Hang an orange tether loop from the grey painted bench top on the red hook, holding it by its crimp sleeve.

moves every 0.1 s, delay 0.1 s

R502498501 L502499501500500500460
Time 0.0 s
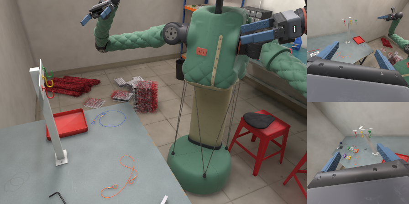C532 R429560513471529409414533538110e411629648 L559547406410531531533500594110e684625420

L497504501500499499460
L490512501500496498460
L482521502501494496460
L476528503502492494460
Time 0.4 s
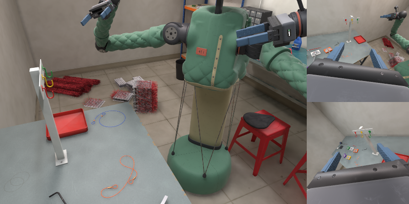C532 R429560513471529409414533538110e411629648 L556551406410533528529499596070e684626420

L472534505501491493460
R501499501 L471537505501489493473
L470541505502488493500
L471541505502489494500
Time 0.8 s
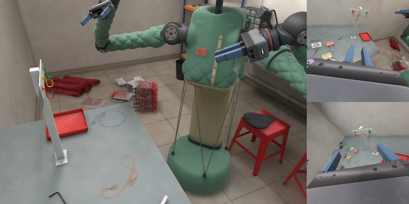C532 R429560513471529409414533538110e411629648 L542567408411542516515494599022e683627420

L471542505501489494500
L472542505501488494500
L472542506501488494500
L473542506501488494500
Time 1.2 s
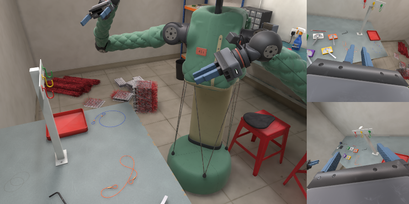C532 R429560513471529409414533538110e411629648 L529586410414550502497491600022e680629420

L473543506501487494500
L475542505501487495500
L475543506501488495500
L476543505501488495500
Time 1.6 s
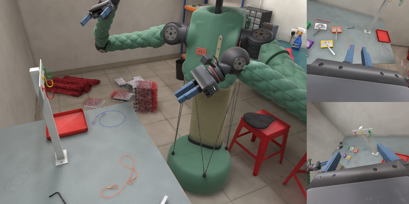C532 R429560513471529409414533538110e411629648 L517605412419557487478490597022e673633419

L475545505501487495500
L476544504500487496500
L477545503500487496500
L477544503500487496500
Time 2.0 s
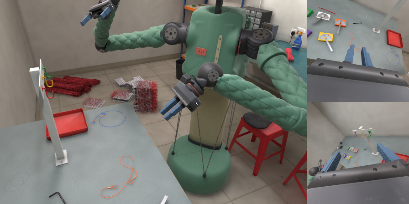C532 R429560513471529409414533538110e411628648 L506625414427563474460491591022e662641419

L478544503500487497500
L478545502500487497500
L479545501499487497500
L480545500499487497500
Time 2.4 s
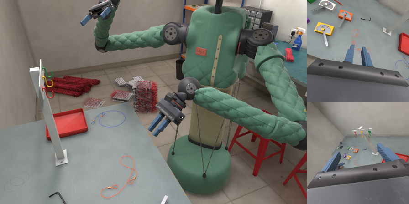C532 R429560513471529409414533538110e411628649 L495645415437567461443494582022e649651422

L481546498499486497500
L482546496499486498500e470521511
L484545495499487498500
L487539493499489498500
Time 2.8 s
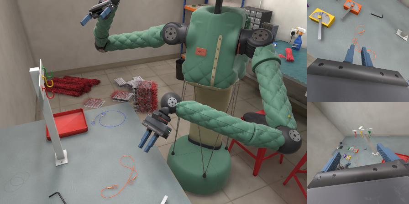C532 R429560513471529409414533538110e411628649 L487665413449568448427497568022e636661426

L490534492499491499500
L494525492498493499500
L498515495499495499500
hold
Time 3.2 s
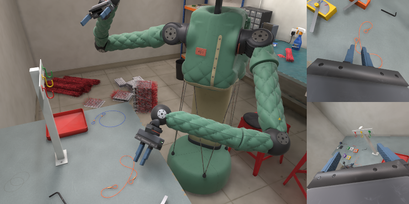C532 R429560513471529409414533538110e411628649 L482679410457568441419500559022e629667431

L501499500
L501498500
hold
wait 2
L503497500
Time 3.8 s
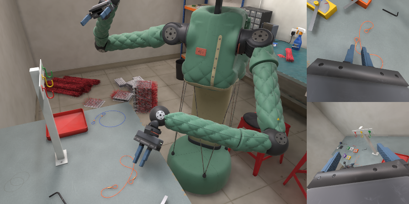C532 R429560513471529409414533538110e411628649 L482680410458568441418500558022e628668431

hold
hold
L501498501
hold
L500500499500500501492
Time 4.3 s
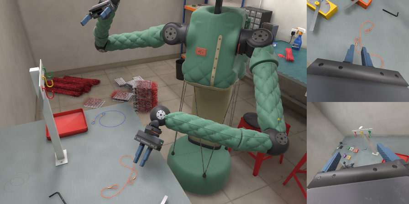C532 R429560513471529409414533538110e411628649 L482679410458568441418500558022e628668431

L495508490500499501500
L491515482500498500500e490491496
L491519482e491484492
L494516486e493491496
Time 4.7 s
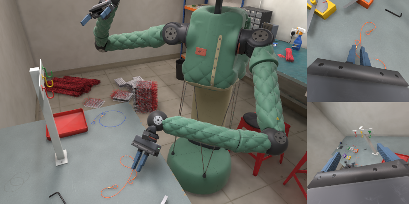C532 R429560513471529409414533538110e411628649 L479684404459568440417500556014e627667431

L498514492e494501501
L500508497
hold
hold
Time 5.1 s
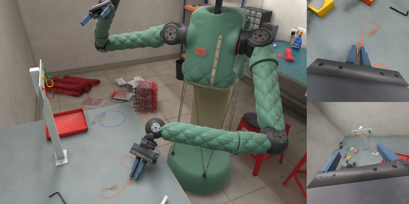C532 R429560513471529409414533538110e411628649 L478690401459568440417500556014e626665430

L501498500
hold
L501499500500499500486
hold
hold
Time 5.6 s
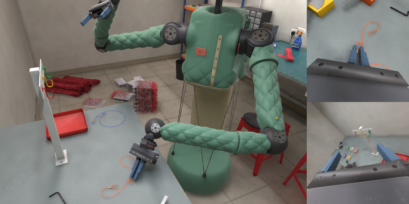C532 R429560513471529409414533538110e411628649 L478690401459568440417500556005e626665430

hold
L501496501
L501490501
L501480501500501500500
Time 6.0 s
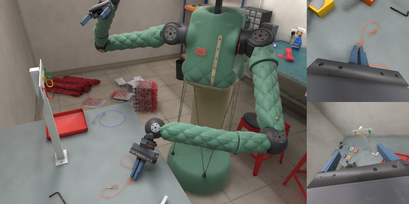C532 R429560513471529409414533538110e411628649 L478689401459568440417500556005e626665430

L500469501500503500500
L499460502500505500500
L497452504501507500500
L495446506501510500500e495474488
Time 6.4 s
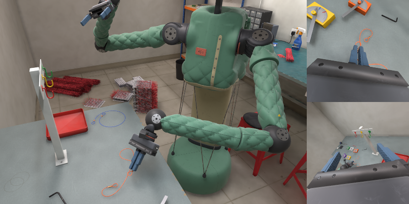C532 R429560513471529409414533538110e411628649 L477676402456569442420500560005e626660427

L494445507501511500500e494470487
L492446507500511500500
L490446509500511501500
L489445510500511501500
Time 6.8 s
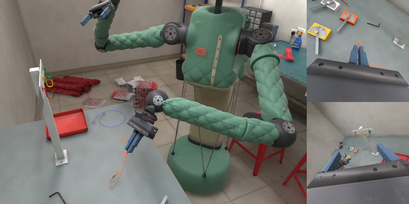C532 R429560513471529409414533538110e411628649 L473653405448569450431500572005e624648422

L487445511500512501500
L485446512500512501500
L484447512500511501500
L482449513500511501500
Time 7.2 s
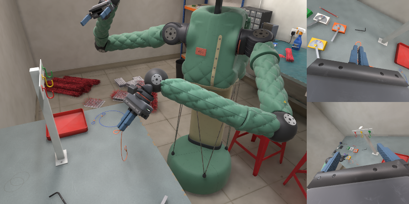C532 R429560513471529409414533538110e411628649 L467630410439568460444499583005e619637418

L479449514499511501500
L476450513499511502500
L473452513499511502500
L469454512499511502500
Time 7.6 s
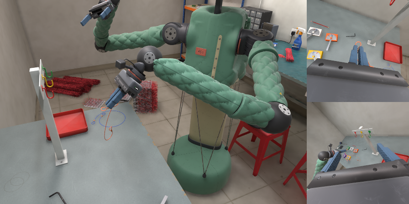C532 R429560513471529409414533538110e411628649 L457609415432567470458499591005e610625417

L466459511499511503500
L462463509499511503500
L461471506499509503500
L463479503498507503500
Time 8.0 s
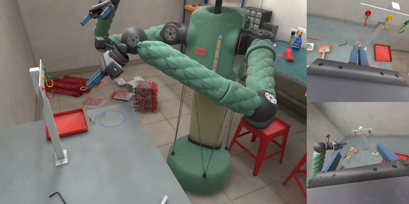C532 R429560513471529409414533538110e411627649 L440593419426565481474499597005e596614420

L470488500499505502500
L479493498
L490496498
hold
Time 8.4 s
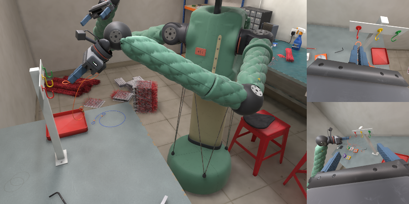C532 R429560513471529409414533538110e411627649 L428588419424563485480500598005e584609424

hold
hold
R502498500
hold
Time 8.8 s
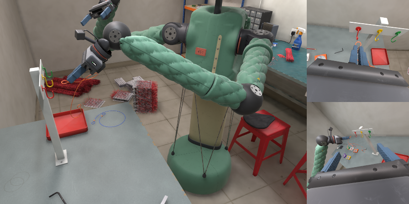C532 R429560513471529409414533538110e411627649 L428588419424563484480500598005e584609424

hold
R502498501 L494499499
L487500497
L484501496
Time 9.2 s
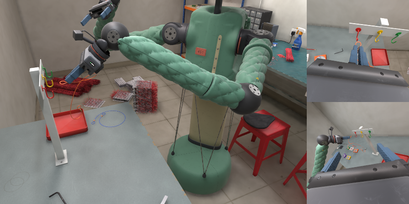C532 R429560513471529409414533538110e411627649 L426589419424563485480499598005e582609425

L484502496
L487502497
L492502498
L495504499
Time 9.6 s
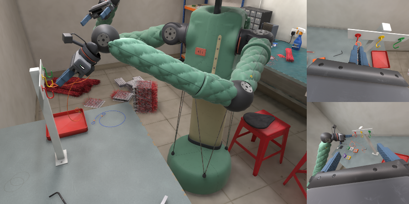C532 R429560513471529409414533538110e411627649 L419590416424563484480500598005e577607428

L498506499
L500508500
L501508500
L501508500
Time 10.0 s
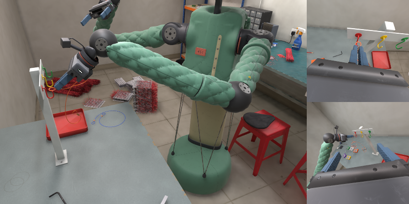C532 R429560513471529409414533538110e411627649 L417594416424563484480500598005e576609428

L502508500
L502508501
L502508501
L501506501
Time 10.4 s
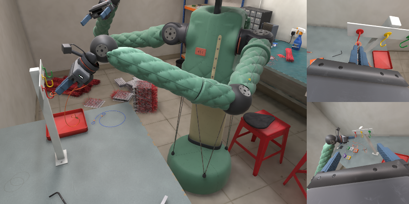C532 R429560513471529409414533538110e411627649 L417598416424563484480500598005e576612428

L500505500
hold
hold
L502498501
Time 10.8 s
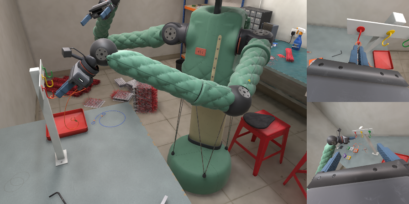C532 R429560513471529409414533538110e411627649 L417601416424563484480500598005e576613428

hold
hold
hold
hold
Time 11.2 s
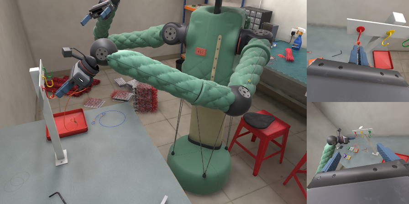C532 R429560513471529409414533538110e411627649 L417601416424563484480500598005e576613428

L502498501
hold
hold
L502498501500500500540
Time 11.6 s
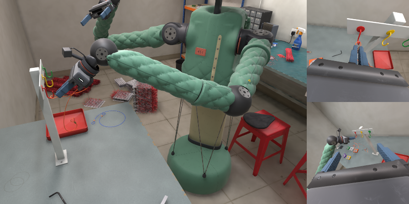C532 R429560513471529409414533538110e411627649 L417601416424563484480500598005e576613428

L502498501500500500540
L502498501500500500540
L501498500500500500540
L501498500500500500520
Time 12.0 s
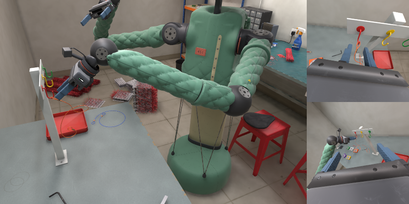C532 R429560513471529409414533538110e411627649 L417601416424563484480500598044e576613428

L502498501
L506495502
L513490503
L521483505
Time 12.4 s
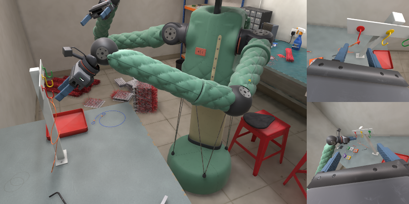C532 R429560513471529409414533538110e411627649 L418600416424563484480500598055e577613428

L528478506
L533475507
L536474508
L538473508
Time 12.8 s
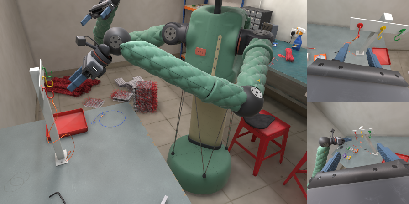C532 R429560513471529409414533538110e411627649 L430591419424563484479500598055e585611424

L535476508
L530480507
L523484506
L516489503
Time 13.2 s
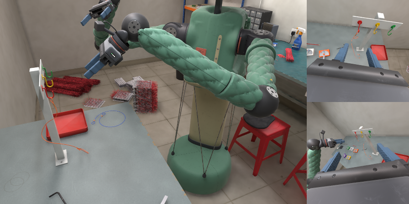C532 R429560513471529409414533538110e411627649 L444582422424563484479500598055e595608419

L508494502
hold
hold
L502498501
